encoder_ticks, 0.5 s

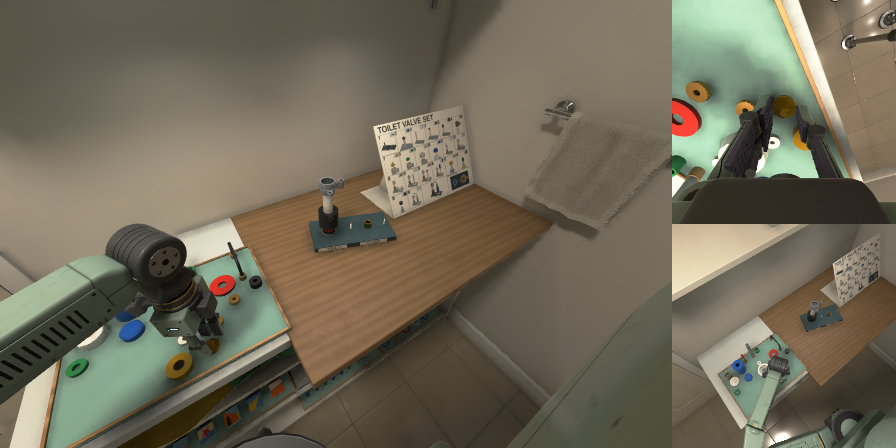R joints -76 100 82 133 77 89 -120, 566 47 842, 0 0 -100, -88 47 0, 30. Torso joints 603. Base. Camera 229 -44 1342, 65 -40 -64, -52 -85 0
1185,3185,2984,3565,2930,3057,680,30,603,0,0,2048

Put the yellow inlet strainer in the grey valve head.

1185,3185,2984,3566,2931,3057,680,9,603,0,0,2048
